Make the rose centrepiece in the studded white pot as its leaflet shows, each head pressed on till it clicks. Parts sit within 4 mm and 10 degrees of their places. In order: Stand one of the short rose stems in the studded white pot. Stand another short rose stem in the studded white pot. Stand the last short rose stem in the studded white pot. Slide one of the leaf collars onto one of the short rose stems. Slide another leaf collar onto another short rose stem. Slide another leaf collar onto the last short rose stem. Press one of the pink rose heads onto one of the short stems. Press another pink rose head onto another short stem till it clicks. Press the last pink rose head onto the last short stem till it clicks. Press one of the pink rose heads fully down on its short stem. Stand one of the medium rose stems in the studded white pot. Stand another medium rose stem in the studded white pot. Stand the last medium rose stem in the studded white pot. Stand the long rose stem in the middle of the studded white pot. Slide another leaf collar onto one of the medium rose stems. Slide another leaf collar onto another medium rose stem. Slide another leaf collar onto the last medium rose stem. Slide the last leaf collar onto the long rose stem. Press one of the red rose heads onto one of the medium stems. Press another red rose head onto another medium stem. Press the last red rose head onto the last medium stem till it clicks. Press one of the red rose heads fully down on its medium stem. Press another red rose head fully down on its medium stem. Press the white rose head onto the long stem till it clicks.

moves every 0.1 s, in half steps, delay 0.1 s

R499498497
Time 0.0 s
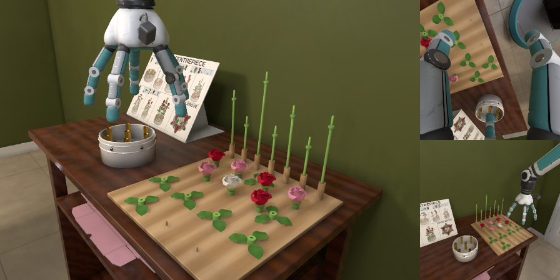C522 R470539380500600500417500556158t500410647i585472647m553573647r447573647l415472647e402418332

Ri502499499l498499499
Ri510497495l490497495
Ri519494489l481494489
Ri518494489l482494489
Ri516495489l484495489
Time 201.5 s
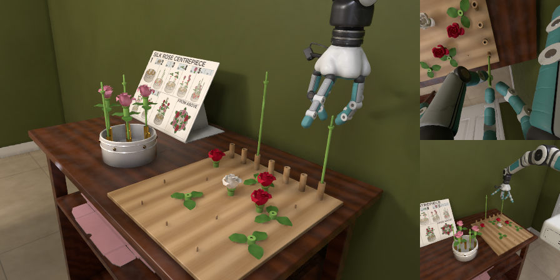C522 R568553408502600505589500454019t500482647i613463629m510514647r490514647l387463629e484451361

R499514497t500505500m496495499r504495499
Rt500503500r504495500
R498498499t500503498m498497498r502498498
Rt500506496i497501503m496495496r503496496l503501503
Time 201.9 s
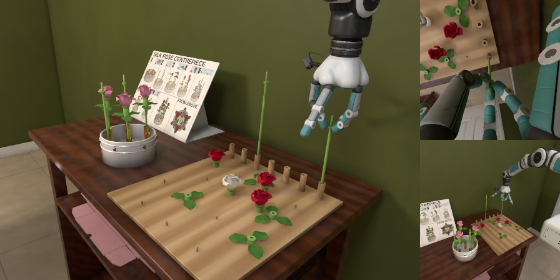C522 R569556408502600505589500454010t500486648i613463629m508510648r493509648l387463629e484453361

Rt500507495i493503506r503496496l507503506
Ri493503506l507503506
R499494497i494502505l506502505
R497476496i494502505l506502505
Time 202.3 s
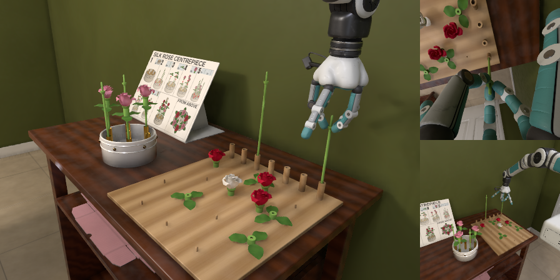C522 R569557408502600505589500454009t500486646i607465634m507510647r493509647l393465634e484453361

R497456496i494502504l506502504
R498442499i494502504l506502504
R496436500
R482430505500498500500i494502503m497495497l506502503
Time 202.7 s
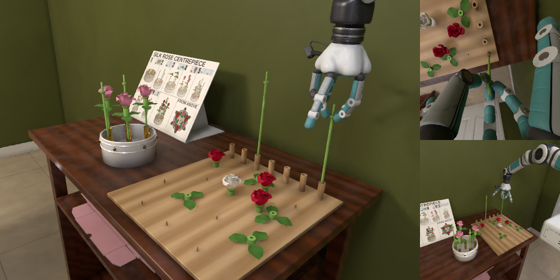C522 R569547408503600505589500454009t500486646i599468640m507510647r493509647l401468640e482446360

R465428514500494500500
R435434529498490499500i494502503r504496497l506502503
R407448543497484501500i494502503l506502503
R393462549499482502500
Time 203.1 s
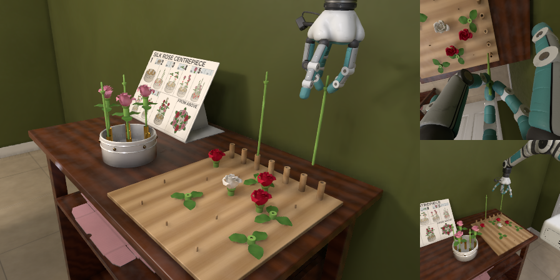C522 R558533413503600504592499460009t500487646i593470643m507510647r493509647l407470643e473429362

R390474550499482502500
R390484550499480502500
R390490550499480502500
R390492550499480502500
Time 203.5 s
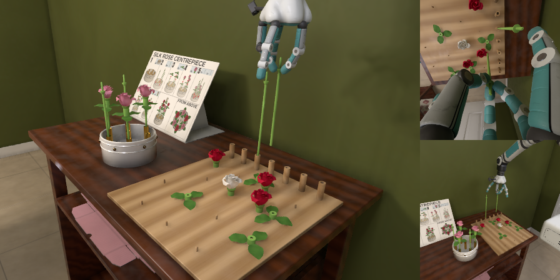C522 R537528423502600504596499472009t500487646i590471645m507510647r493509647l410471645e464419365

R389492552500480500500
R389494552500480500500
R389494549499480502500
R391494548499480502500
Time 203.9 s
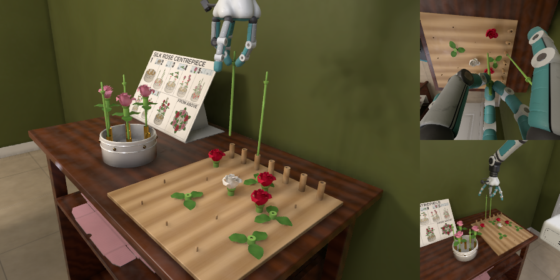C522 R512527435502600504599499487009t500487646i589471645m507510647r493509647l411471645e452411369

R391494548499480502500
R390496550499480502500
R390498550499480502500
R390502550501482503500
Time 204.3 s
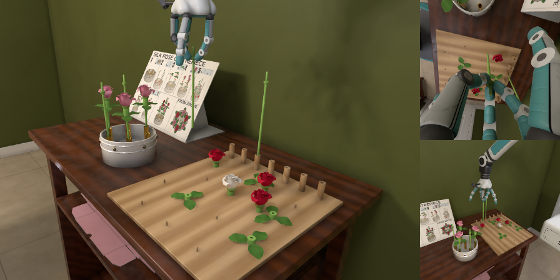C522 R484526449501600502600499505009t500487646i589471645m507510647r493509647l411471645e438407374

R393508549502482501500
R403518543500482500500
R419526535499484502500
R448530522501490503500
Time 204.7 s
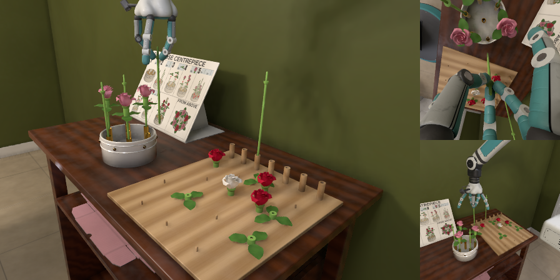C522 R462530459500600502598499519009t500487646i589471645m507510647r493509647l411471645e430409380

R473528510
R491518500
hold
hold
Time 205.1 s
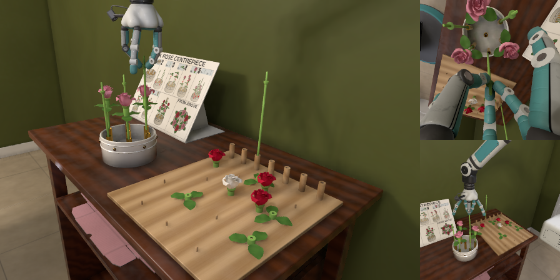C522 R456535462500600502598500521009t500487646i589471645m507510647r493509647l411471645e429411383

hold
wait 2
R502498496
hold
R500496496
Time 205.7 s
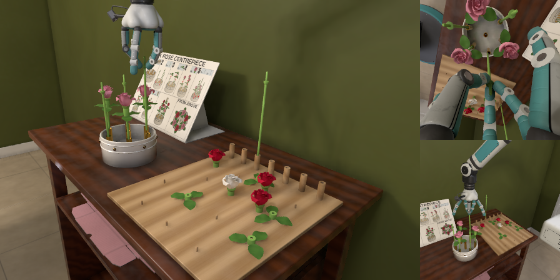C522 R457535462499600503598500521009t500487646i589471645m507510647r493509647l411471645e429411383

hold
hold
R502506501
R505516504
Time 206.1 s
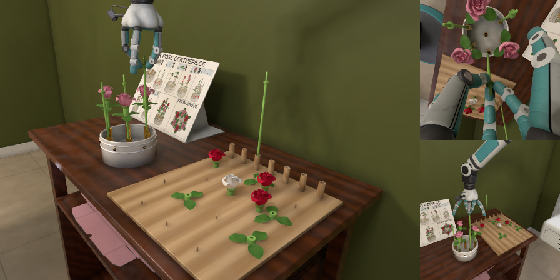C522 R457536462499600503598500521009t500487646i589471645m507510647r493509647l411471645e430412383

R504518502
R501514498
R499506497
hold
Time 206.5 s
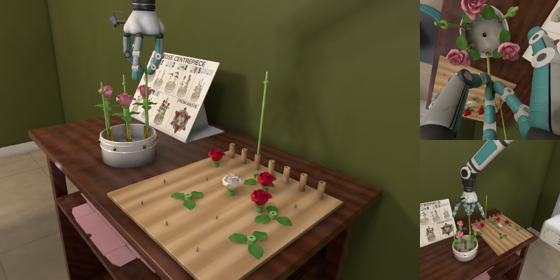C522 R457539463499600502598500521009t500487646i589471645m507510647r493509647l411471645e430414384

hold
R498514495503498499500
R497532492504498497500
R498544490503500499500
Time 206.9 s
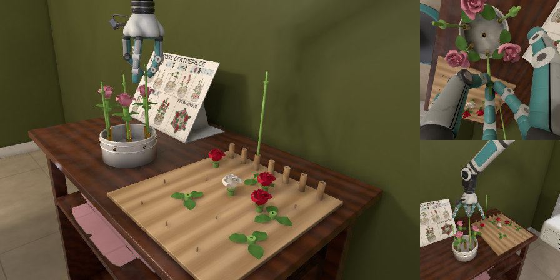C522 R457543462500600504598499522009t500487646i589471645m507510647r493509647l411471645e430415385

R501546489504500502500
R503536493
R504524495502500501500
R502510496
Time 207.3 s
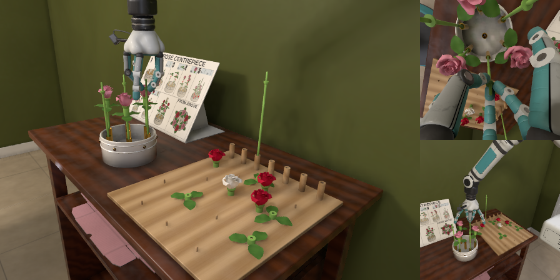C522 R457551461499600505598500522009t500487646i589471645m507510647r493509647l411471645e432419388

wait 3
Rt500504498m497496497r502497498
R501496498t500501499m499499499r501499499
Rt500499500m500501500r500501500
hold
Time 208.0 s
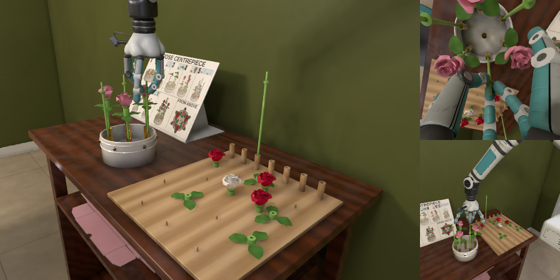C522 R457552461499600505598500522011t500485646i589471645m508511647r492510647l411471645e432419388

Rt500499500m501501500r499501500
hold
hold
R500490496t500497500m502502500r498502500
R500478496t500493500i511496494m504506500r496506500l489497494
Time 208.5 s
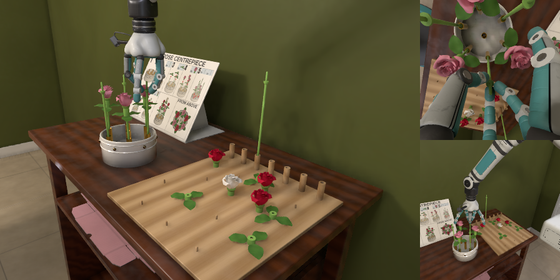C522 R457552461499600505598500522014t500484646i589471645m509512647r492511647l411471645e432419388

R499464497t500492500i515495491m505507500r495508500l485495491
R499452497t500495500i518494488l483494489
R519448493499504502500i512496491l487495490
R547450489499508502500i509497493l491497493
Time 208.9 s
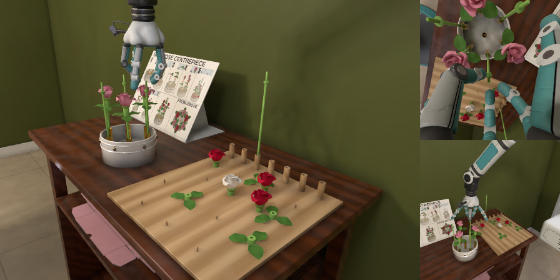C522 R459542461499600505598500521030t500477646i607465634m513518647r487518647l393465634e432414384

R579454482497514501500
R608456478498520499500i503499497l497499497
R623460474498522499500
R626464471497522501500i501500499l499500499
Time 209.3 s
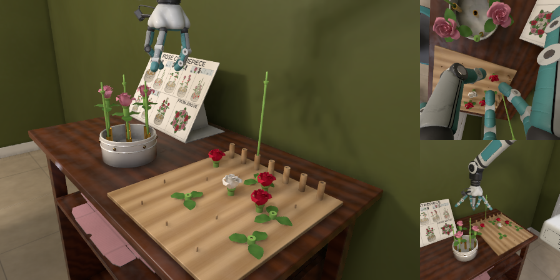C522 R477533457499600504600500509031t500476646i611464631m514519647r486519647l389464630e437413380

R628466472497522501500
R627468473496522498500i502499498l497499498
R628472472496522498500i503499497l497499497
R630476473498522499500i503499497
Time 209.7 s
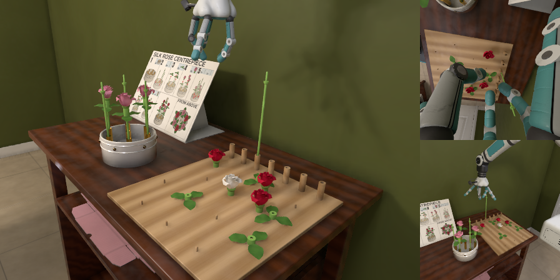C522 R510526451499600502600501490031t500476646i610464632m514519647r486519647l388464630e452420377

R625486473498522499500
R616500475496520498500
R586514481499516497500
R550526488501510498500
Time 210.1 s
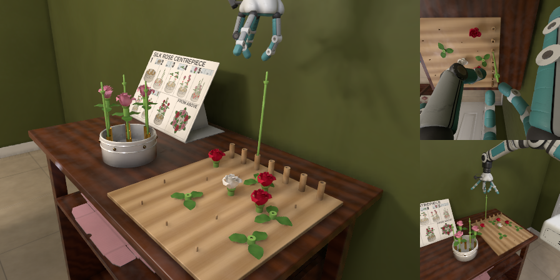C522 R533525447499600500597501477031t500476646i611464631m514519647r486519647l387463629e463431377

R521522492
hold
hold
hold
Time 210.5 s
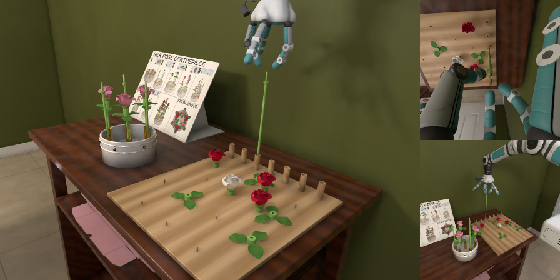C522 R538529446500600500597500474031t500476646i611464631m514519647r486519647l387463629e467438377

R499500497i502499498m499499500r500499500
R499512497t500503500m497497500r502497500
R498524499498500499500t500504500m497496500r503496500
R496534498t500504500m497495500r503496500
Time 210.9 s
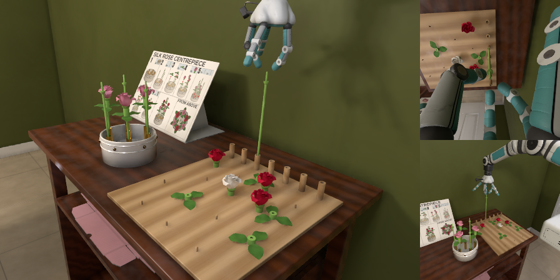C522 R537531446500600500597500474028t500478646i612463630m512517647r487518647l387463629e467438378

R499538497t500504501m497495500r503495500
R500532496t500504501m496495500r503495500
R500526496t500505500m496495500r503495500
R499512497t500506499m496495499r504495499
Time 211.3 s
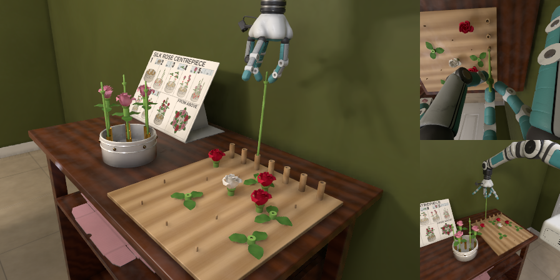C522 R537539446500600499597500474016t500483647i612463629m509512647r491512647l387463629e468442379

R499502497t500506499m496495499r504495499
Rt500502499m499498499r501499499
Rt500504497i499500501m497496497r503496497l503501502
Rt500507495i495502504m496494495r504494495l506502505
Ri492503507r504495496l506502505
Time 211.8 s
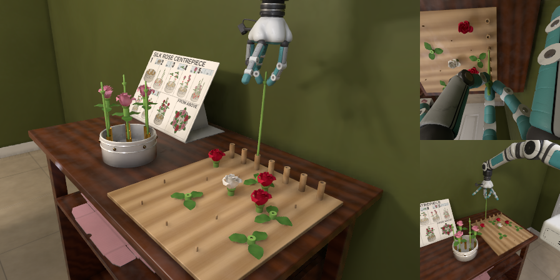C522 R537540446500600499597500474010t500486647i612463630m507509647r492510647l389464630e468443379

R500494496i494502505m496495497l506502505
R500476496i494502505r504496497l506502505
R499456497i494502505l506502505
R499442497t500506497i494502504l506502504
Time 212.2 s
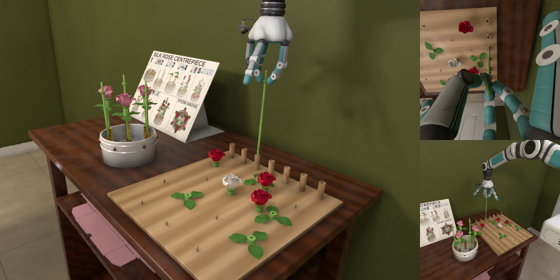C522 R537537446500600500597500474009t500486646i604466637m507509647r492510646l396466636e467440379

R497434496l506502504
R496420498l507502504
R489408499t500505497i496501502m496496497r503496498l507502504
R473392501t500504498m497497497r502497498
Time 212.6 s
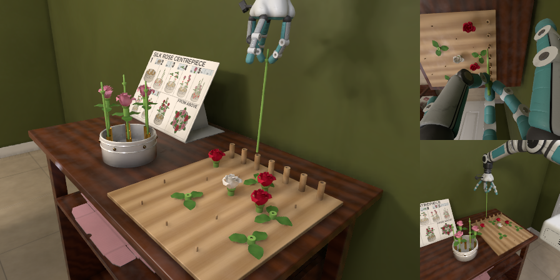C522 R537524446500600500597499474009t500486646i599468640m507509647r493510646l402468640e465435377

R455382506l501501501
R436388510t500505498r503496498
R419400513m497496498
R404414517t500506497i498501501l501500500
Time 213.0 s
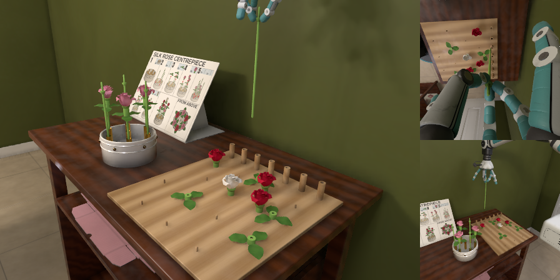C522 R528500448501600500597499474010t500486646i595469642m507509646r492510646l406470643e458421374

R394428519t500507497i496501502m496495497r504495497l503501501
R384442521l504501502
R380452521i496501502
R378458520
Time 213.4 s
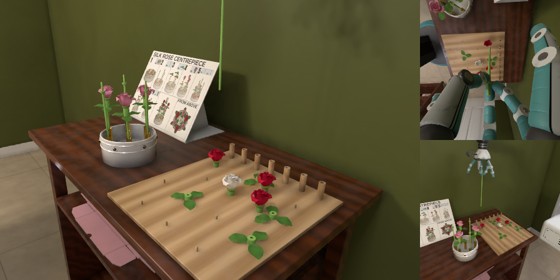C522 R501482454501600500597499474009t500487647i592470644m507509647r492510647l409471644e440405370

R378462520502502501500
R377468522
R376474524
R376494524
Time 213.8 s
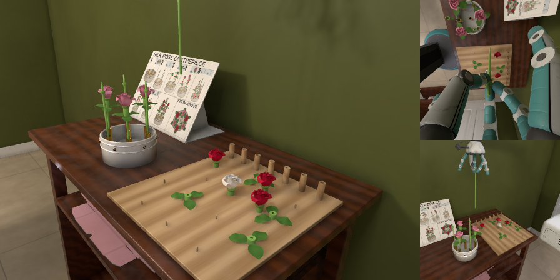C522 R473475459501600500596499473009t500487647i590470645m507509647r492510647l410471645e428398367

R380518521
R394552519
R414582515
R441608508
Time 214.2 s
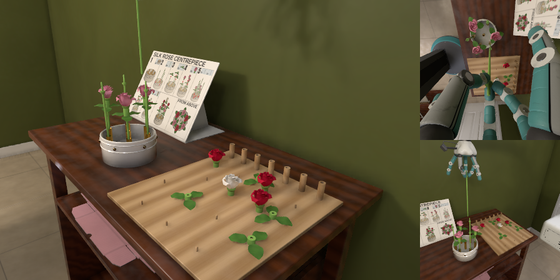C522 R450480464501600500596499473009t500487647i590470645m507509647r492510647l410471645e421397368

R465618504
R483616499
R493604497
R498578495502498501500
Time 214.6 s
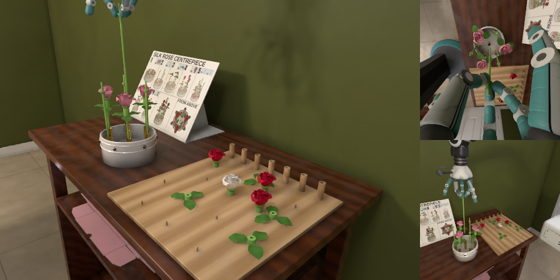C522 R441509466501600500596499473009t500487647i590470645m507509647r492510647l410471645e420403376

R500550496t500506496i499501500l501500500
R502522496502500501500
hold
hold
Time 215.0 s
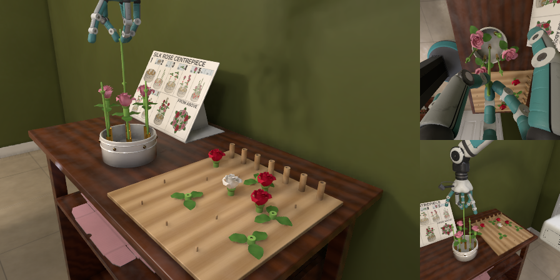C522 R441519466500600500596500474009t500487646i589471645m507509647r492510647l411471645e421405379

R499498497
R499498497
hold
R503500495
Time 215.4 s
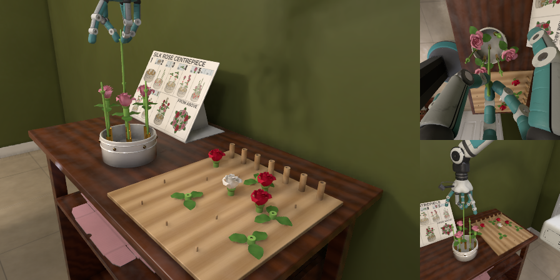C522 R441519466500600500596500474009t500486646i589471645m507509647r492510647l411471645e421405379

R510508489
R510514487
R506516492
R502512496
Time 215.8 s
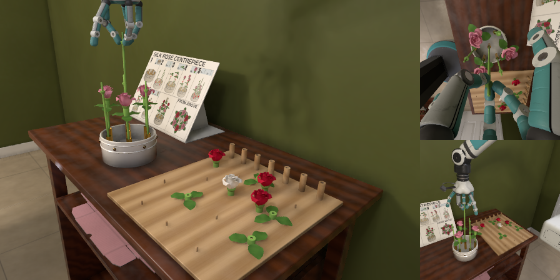C522 R443521464500600501596500474009t500486646i589471645m507509647r492510647l411471645e422405379

R499506497
hold
hold
Rr505495496
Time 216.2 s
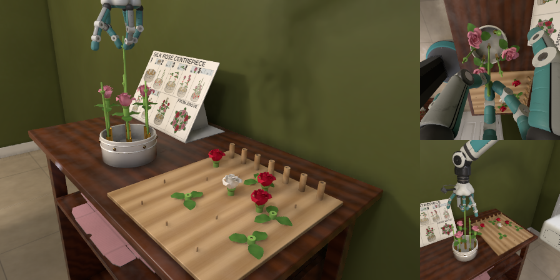C522 R443523464500600501596500474009t500486646i589471645m507509647r492510647l411471645e422406379

R496506498
R493522501499500497500
R491536500498500495500
R492544498
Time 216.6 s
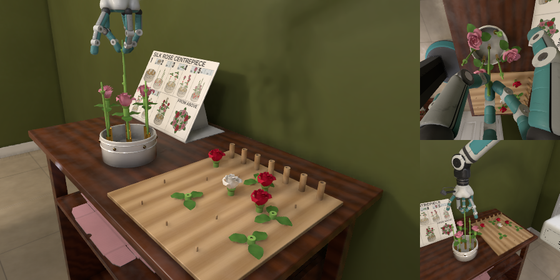C522 R442526465502600500596498473009t500486646i589471645m507509647r493510647l411471645e422407381

R496542494503500499500
R500532491
R502518492503500499500
hold
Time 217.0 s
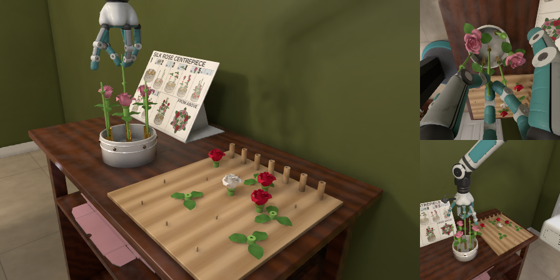C522 R441535464503600501596497473009t500486646i589471645m507509647r493510647l411471645e422411384

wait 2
Rt500504498m497497498r503496498
R499496497t500502499m499499499r501499499
Rt500499500m500501500r500501500
hold
Rt500499500m501501500r500501500
Rt500499500r499501500
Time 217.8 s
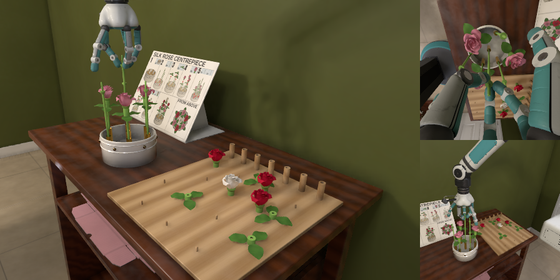C522 R441535464503600501596497473012t500485647i589471645m507510647r492511647l411471645e422410384

Rt500497500i502499499m502503500r498503500l498500499
R500490496m502502500r498502500
R500480496t500494500i511497494m504506500r496505500l489497494
R500466496t500492500i516495491m506508500r495506500l487495492
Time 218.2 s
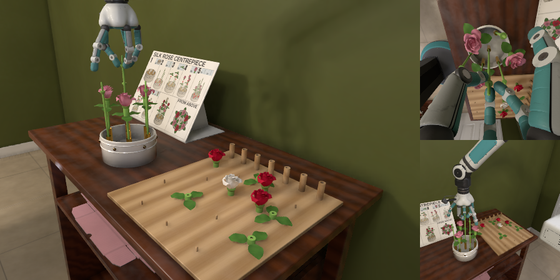C522 R441535464503600501596497473017t500482647i590471644m509512647r490513647l410471644e421410384

R499454497t500491500m506509500r494508500l484494489
R508450488500496500500t500495500i511496492r496506500l487495490
R522458466499486502500i508497493l490497493
R542478443499476502500l495499497
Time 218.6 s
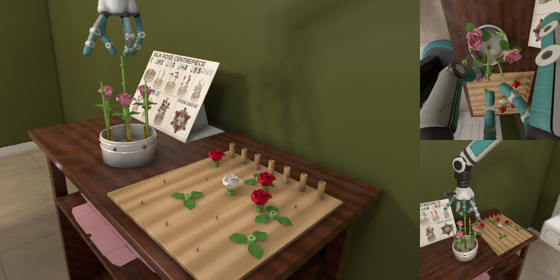C522 R442526463503600501597497475036t500473647i606466635m515520647r485520647l393465634e421406380

R560504420500466500500i504499496l497499498
R567526408498458499500
R571536405497456501500
R570544407497458501500
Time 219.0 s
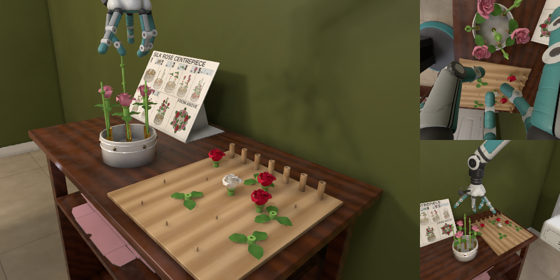C522 R456527445502600501600498504038t500473647i612464630m516522647r484522647l388463630e427400370

R567548408498460499500
R565552409500460500500
R564560411500460500500
R561570418498464499500
